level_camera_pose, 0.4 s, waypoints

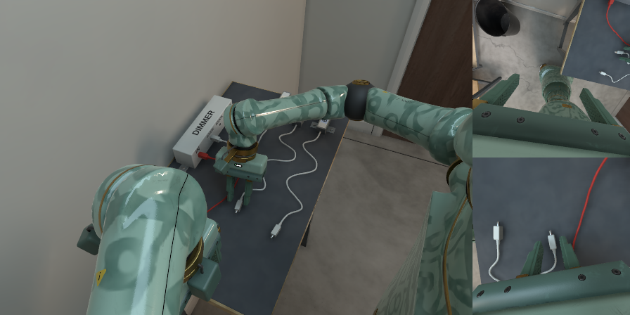R -42 705 463, -12 94 -33, -95 -1 32, 31. L -88 450 148, 0 100 1, 43 0 90, 110. Base. Camera 743, -5 77 64, 100 7 0
R490676366488594467405499532031 L478613287500600501543500590110 B500500500

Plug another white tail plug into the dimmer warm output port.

R490682366488594467405499532031
